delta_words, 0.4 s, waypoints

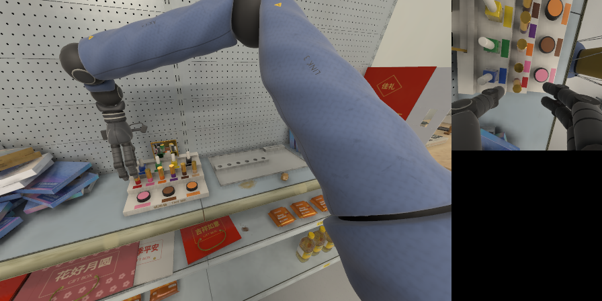R -350 324 461, 4 99 -10, 40 -11 -91, 73, tips 0 -55 178, 15 40 178, -15 40 179. Base. Head -18 28. Camera 450, 0 47 88, 100 0 0

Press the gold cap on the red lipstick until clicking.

R right 13 up 54 away 3 tipaway 0 open 8t500502499i500511500m500511500 B500500500
